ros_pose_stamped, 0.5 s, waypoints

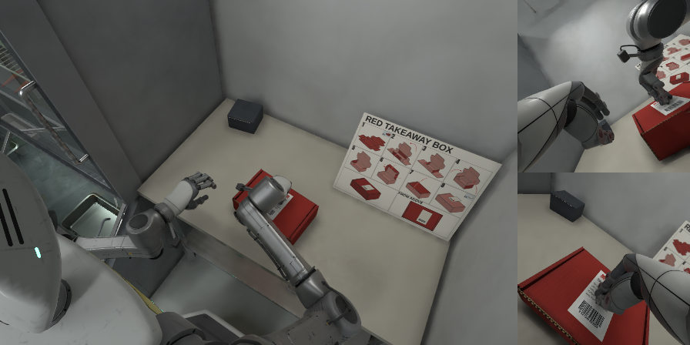R 600 -38 889, -5 6 -100, 100 6 -4, 0, tips 17 43 134, 25 53 135, 6 52 134, -11 55 131. L 480 133 964, 70 -9 -71, -70 8 -71, 30, tips 15 -28 135, 25 -74 135, 7 -74 135, -12 -74 132. Base. Camera 119 -300 1827, 48 32 -82, 53 -85 -2
right_pose: {position: {x: 0.6003, y: -0.0380, z: 0.8891}, orientation: {x: -0.687, y: -0.726, z: -0.008, w: 0.039}}
right_gripper: {position: 0.0000}
right_thumb: {thumb_x: 0.0173, thumb_y: 0.0425, thumb_z: 0.1337}
right_index: {index_x: 0.0246, index_y: 0.0527, index_z: 0.1351}
right_middle: {middle_x: 0.0062, middle_y: 0.0521, middle_z: 0.1339}
right_ring: {ring_x: -0.0109, ring_y: 0.0548, ring_z: 0.1311}
left_pose: {position: {x: 0.4800, y: 0.1329, z: 0.9639}, orientation: {x: -0.612, y: 0.691, z: -0.288, w: 0.254}}
left_gripper: {position: 0.0299}
left_thumb: {thumb_x: 0.0148, thumb_y: -0.0277, thumb_z: 0.1347}
left_index: {index_x: 0.0250, index_y: -0.0739, index_z: 0.1354}
left_middle: {middle_x: 0.0070, middle_y: -0.0737, middle_z: 0.1354}
left_ring: {ring_x: -0.0118, ring_y: -0.0737, ring_z: 0.1316}
base: {forward: 0.0000, left: 0.0000, turn_left: 0.000}

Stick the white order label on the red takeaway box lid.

right_pose: {position: {x: 0.5603, y: -0.0341, z: 0.8912}, orientation: {x: -0.687, y: -0.725, z: -0.004, w: 0.041}}
right_thumb: {thumb_x: 0.0179, thumb_y: 0.0463, thumb_z: 0.1325}
right_index: {index_x: 0.0246, index_y: 0.0531, index_z: 0.1353}
right_middle: {middle_x: 0.0063, middle_y: 0.0531, middle_z: 0.1349}
right_ring: {ring_x: -0.0109, ring_y: 0.0554, ring_z: 0.1311}
left_pose: {position: {x: 0.4801, y: 0.1327, z: 0.9637}, orientation: {x: -0.612, y: 0.691, z: -0.287, w: 0.254}}
left_gripper: {position: 0.0301}
left_thumb: {thumb_x: 0.0146, thumb_y: -0.0277, thumb_z: 0.1347}
left_index: {index_x: 0.0250, index_y: -0.0737, index_z: 0.1361}
left_middle: {middle_x: 0.0070, middle_y: -0.0738, middle_z: 0.1355}
left_ring: {ring_x: -0.0118, ring_y: -0.0738, ring_z: 0.1316}
